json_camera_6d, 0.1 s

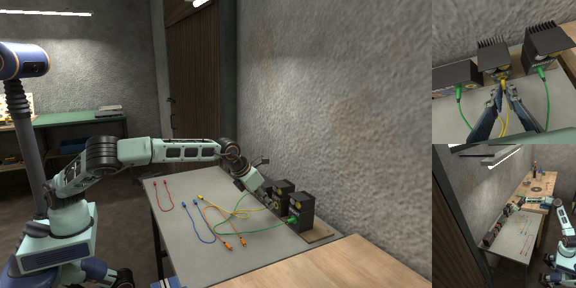R 188 213 939, 55 70 46, 39 27 -88, 11. Base. Camera 559, -3 -95 -30
{"arm": {"position": [0.188, 0.213, 0.939], "rotation": [0.738, -0.662, 0.129, 0.394, 0.268, -0.879], "gripper": 0.011}, "base": [0.000, 0.000, 0.000]}

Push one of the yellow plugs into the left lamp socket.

{"arm": {"position": [0.199, 0.210, 0.944], "rotation": [0.731, -0.671, 0.126, 0.395, 0.265, -0.880], "gripper": 0.000}, "base": [0.000, 0.000, 0.000]}
